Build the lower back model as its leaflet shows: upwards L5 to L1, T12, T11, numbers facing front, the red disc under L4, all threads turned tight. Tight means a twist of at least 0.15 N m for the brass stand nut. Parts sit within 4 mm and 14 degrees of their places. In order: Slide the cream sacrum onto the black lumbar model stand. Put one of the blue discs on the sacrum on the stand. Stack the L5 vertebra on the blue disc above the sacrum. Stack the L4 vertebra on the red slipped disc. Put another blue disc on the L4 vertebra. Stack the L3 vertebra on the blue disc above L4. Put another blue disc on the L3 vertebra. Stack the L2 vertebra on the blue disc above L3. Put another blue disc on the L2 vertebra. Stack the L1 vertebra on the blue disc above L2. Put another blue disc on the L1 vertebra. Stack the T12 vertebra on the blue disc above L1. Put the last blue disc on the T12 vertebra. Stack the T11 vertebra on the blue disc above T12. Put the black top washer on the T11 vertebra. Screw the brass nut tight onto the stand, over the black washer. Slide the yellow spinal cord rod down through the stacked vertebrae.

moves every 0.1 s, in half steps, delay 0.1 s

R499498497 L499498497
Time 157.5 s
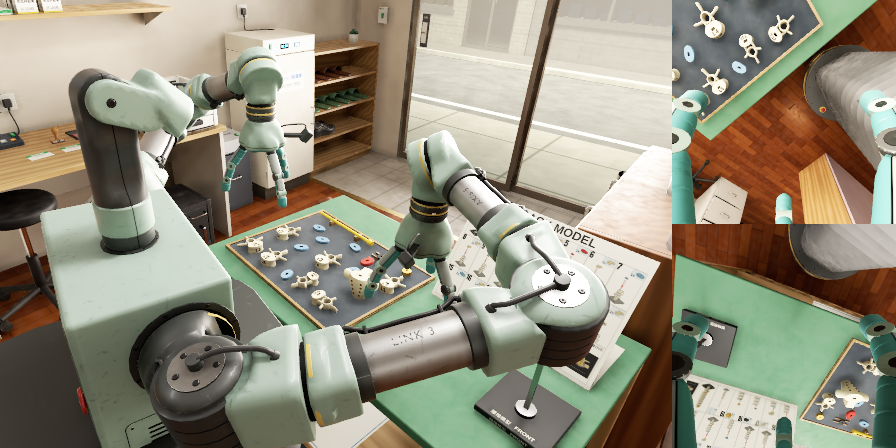C529 R540622413500600500446500584142t500418647i571541647m429541647e561577347 L466606481500600500555500416142t500582647i571459647m429459647e411576513

R499494497 L499492497
R499482497e499486502 L499482497e504484500
R498464496e499468502 L499464497e504468500
R498446496e499450502 L498446496e504450500
R498430496e499436502 L498430496e504436498
R499430497e499436502 L498430496e503434499
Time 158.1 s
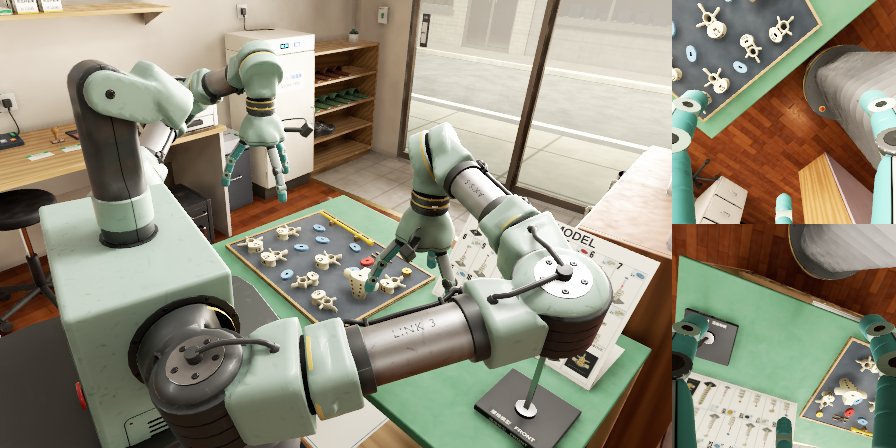C529 R540618413500600500446500584142t500418647i571541647m429541647e561573347 L467603482500600500555500416142t500582647i571459647m429459647e411573513

R499432497e499436502 L500430496e504434500
R499434497e499438502 L500434496e504436500
R499436497e499440502 L500434496e504438500
R499440497e500444500 L499440497e504442500
R499440497e501444503 L499440497e504442500
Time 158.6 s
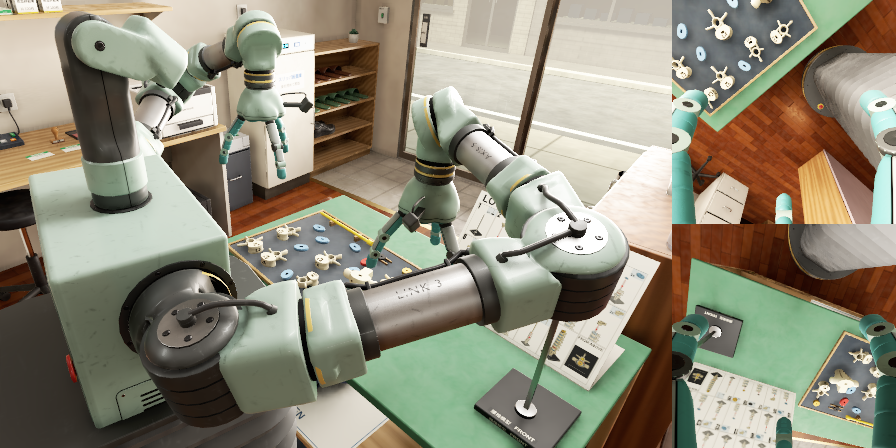C529 R540605413500600500446500584142t500418647i571541647m429541647e561561347 L467590481500600500555500416142t500582647i571459647m429459647e411560512

R499440497e502444501 L499440497e503442502
R499448497e502448501 L499448497e503446502
R498464496 L498462496
L498480496
hold
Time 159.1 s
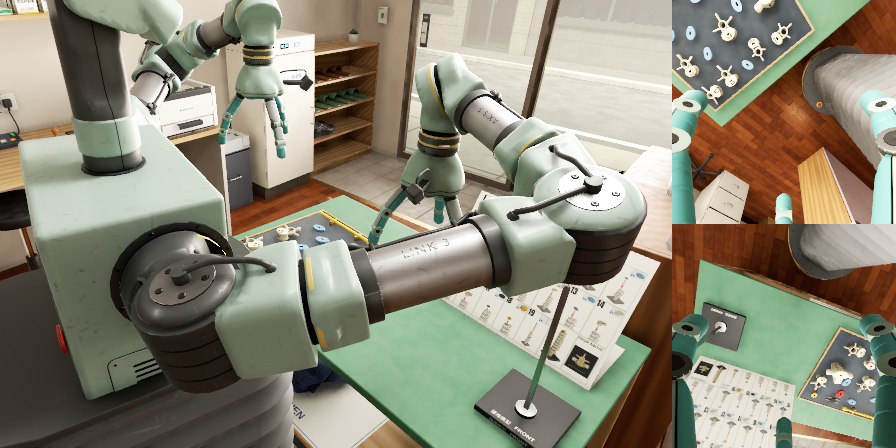C529 R540594413500600500446500584142t500418647i571541647m429541647e561550347 L467579482500600500555500416142t500582647i571459647m429459647e411549513

hold
hold
hold
hold
B501505504
B502514510
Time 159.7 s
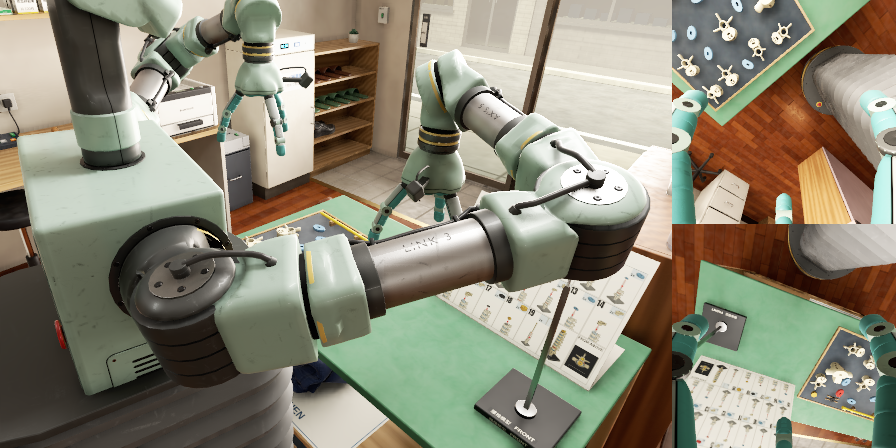C529 R540594413500600500446500584142t500418647i571541647m429541647e561550347 L466579482500600500555500416142t500582647i571459647m429459647e411549513

B503525517
B503534523
R490496513 B504543530
B504551535
B505557539
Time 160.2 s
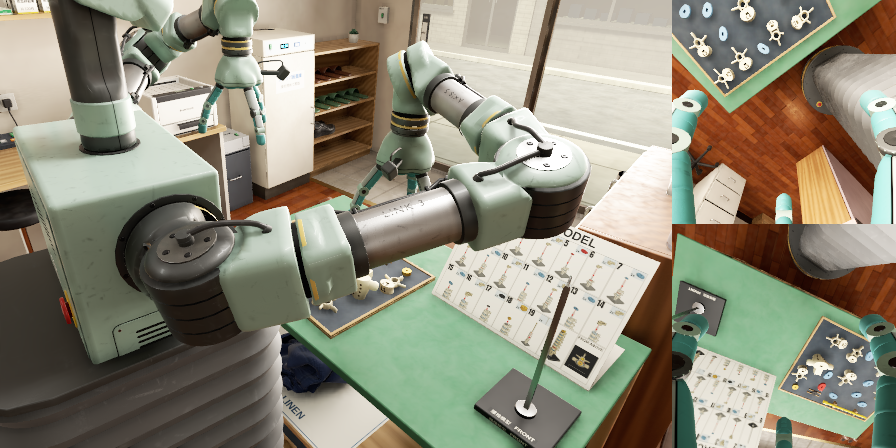C529 R530594434499600500439500580142t500418647i571541647m429541647e556549368 L451579497500600500561500421142t500582647i571459647m429459647e395549522

B505561542
B505563545
B505564545
B505564545
B505563543
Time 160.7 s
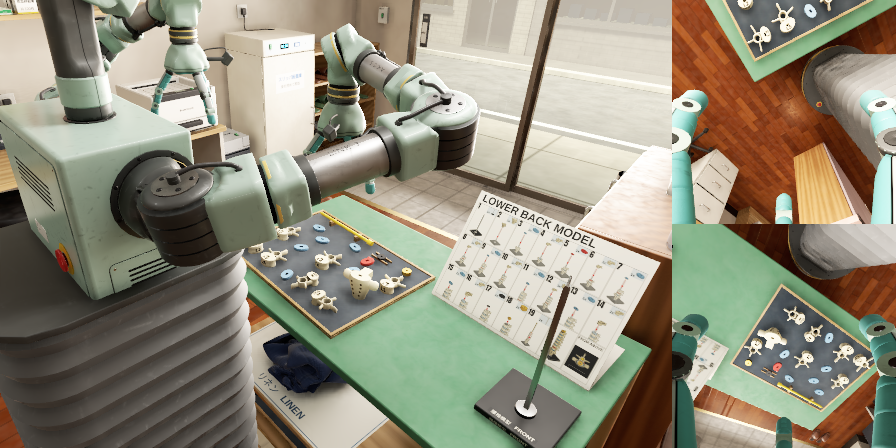C529 R504594475500600500428500570142t500418647i571541647m429541647e540549411 L416579525500600500572500431142t500582647i571459647m429459647e359549541

B505559541
B505553537
B505546533
B504539527
B503530521
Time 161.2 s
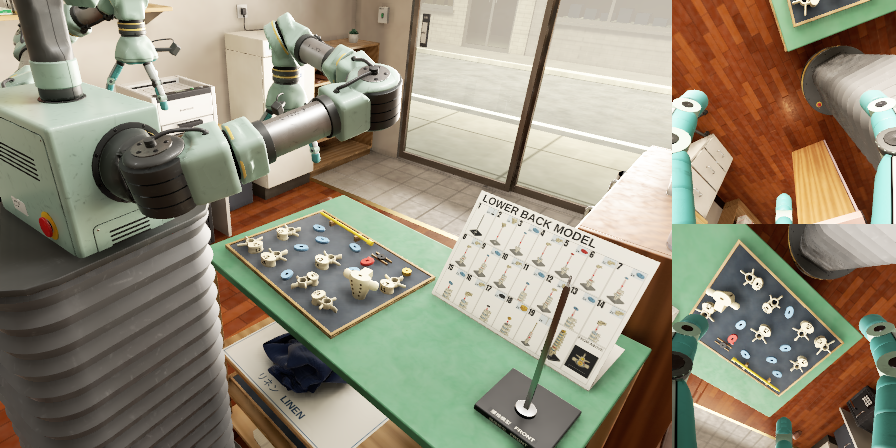C529 R475594508500600499420501559142t500418647i571541647m429541647e520549450 L381579546500600500581499441142t500582647i571459647m429459647e322548554

B502519514
B501509507
hold
hold
hold
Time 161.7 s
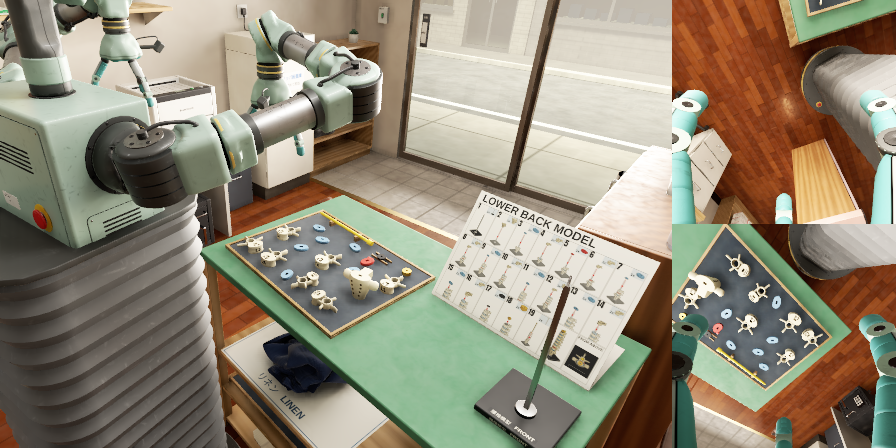C529 R468594515500600500418500557142t500418647i571541647m429541647e512550461 L373579549500600500583500444142t500582647i571459647m429459647e310548557

hold
hold
hold
hold
hold
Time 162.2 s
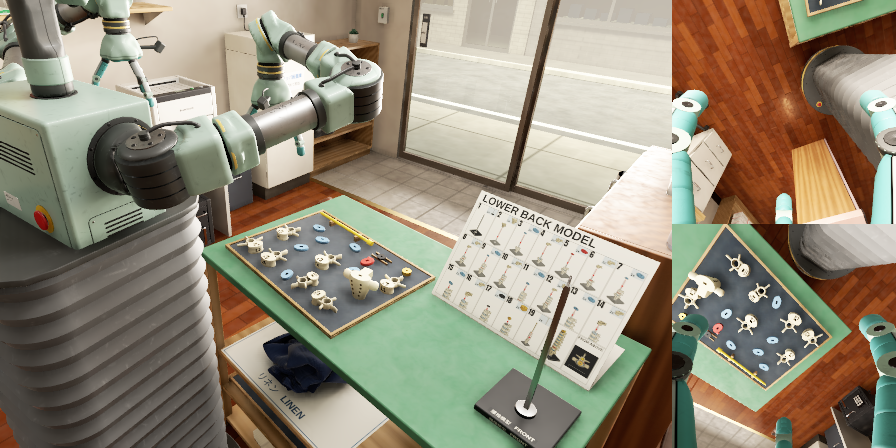C529 R467594515500600499418500557142t500418647i571541647m429541647e512549462 L373579550500600500583500444142t500582647i571459647m429459647e310549557

hold
hold
hold
hold
hold
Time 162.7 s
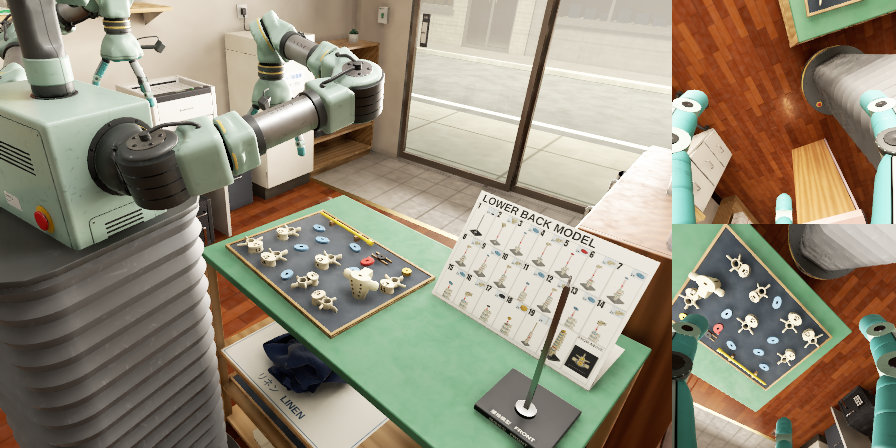C529 R468594515500600500418500557142t500418647i571541647m429541647e512549462 L373579549500600500583500444142t500582647i571459647m429459647e310549557

L499498497
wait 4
Rt500499499i498499500m502499500
R499498497t500512504
Rt500524507i498499500m502499500
Rt500524507
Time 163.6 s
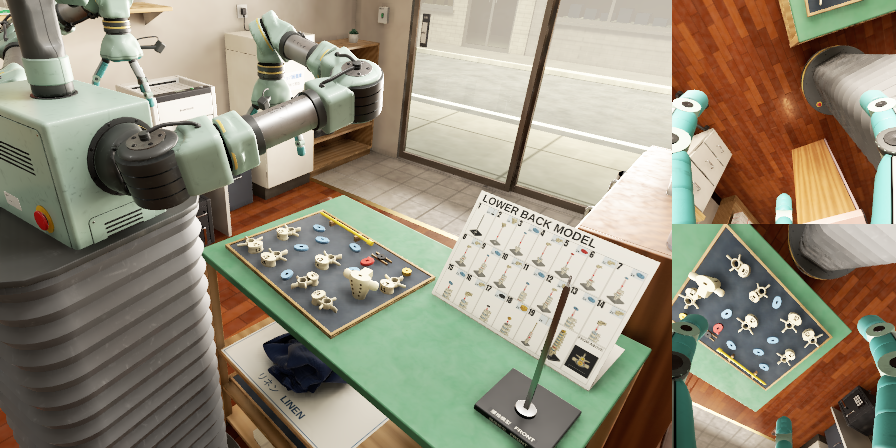C529 R468594515500600500418500557142t500420647i569540647m431540647e512549462 L373579550500600500583500444142t500582647i571459647m429459647e310549557

Rt500527504
Rt500531499
Rt500531496
Rt500530493
Rt500529489
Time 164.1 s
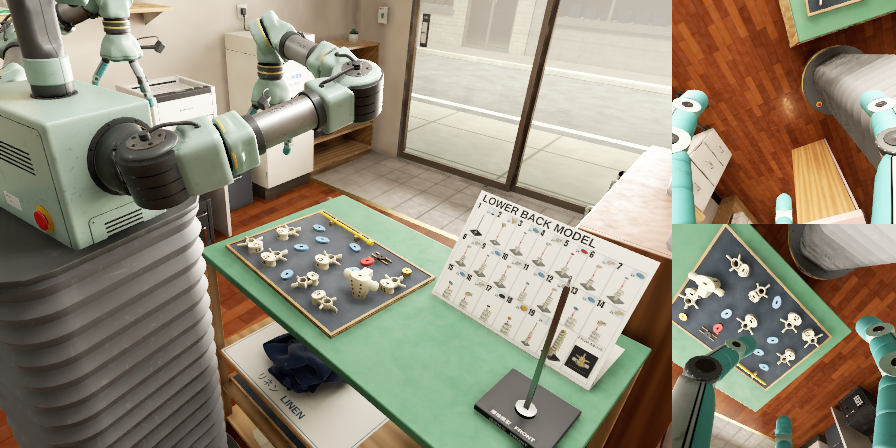C529 R468594515500600500418500557111t500467652i568539647m432539647e512549462 L373579550500600500583500444142t500582647i571459647m429459647e310549557

Rt500527486
Rt500525483
Rt500522480
Rt500519478
Rt500516481
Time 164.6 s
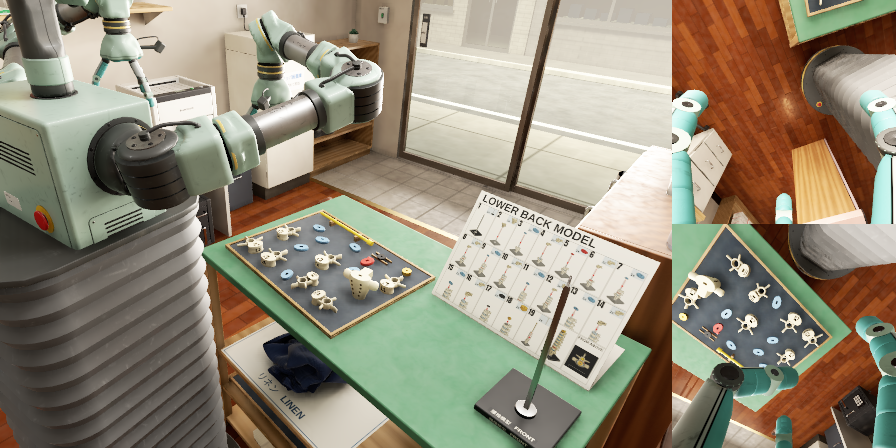C529 R468594515500600500418500557095t500509631i568539647m432539647e512549462 L373579550500600500583500444142t500582647i571459647m429459647e310549557

Rt500512486
Rt500509491
R500496496t500505496
R500496493t500501494
Rt500499497
